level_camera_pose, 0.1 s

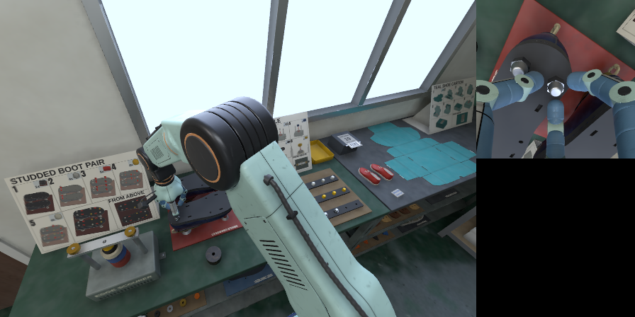R -225 617 407, 0 100 0, -39 0 92, 27, tips 0 -22 146, 18 11 146, -19 11 146. Base. Camera 767, 0 68 73, 100 0 0
R444654352500600500461500592027t500500500i500500500m500500500 B500500500

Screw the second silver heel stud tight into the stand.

R444655352500600500431500573027i501500500
